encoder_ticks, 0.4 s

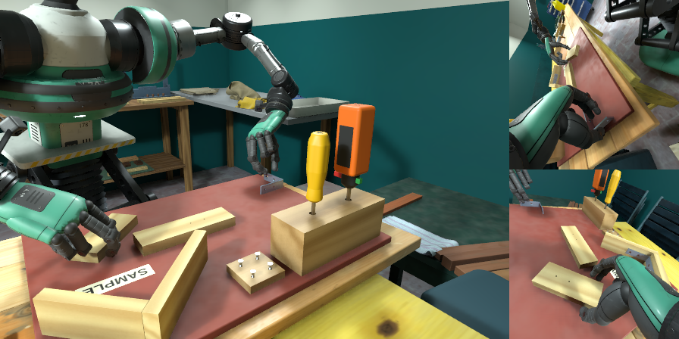R joints 80 89 -96 132 80 -25 20, 394 -180 30, -10 37 -93, 89 45 8, 58, tips 15 10 124, 24 83 126, 7 83 125, -10 40 66, -22 39 59. L joints -31 106 20 114 138 -42 -109, 440 250 48, 36 -10 -93, 26 97 0, 23, tips 15 -28 124, 24 -65 125, 6 -66 125, -10 -41 66, -21 -39 60. Torso joints 194. Base. Camera 862 -392 312, -55 76 -33, 81 59 0
2959,3062,958,3550,2956,1766,2270,58,15,10,124,24,83,126,7,83,125,-10,40,66,-22,39,59,1694,3258,2274,3348,3621,1566,804,23,15,-28,124,24,-65,125,6,-66,125,-10,-41,66,-21,-39,60,194,0,0,2048

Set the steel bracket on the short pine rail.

2959,3062,958,3551,2955,1766,2271,58,15,9,124,24,83,126,6,84,125,-10,40,66,-21,39,59,1631,3267,2298,3331,3640,1596,760,22,15,-28,124,24,-65,125,6,-65,125,-9,-40,67,-21,-39,60,194,0,0,2048
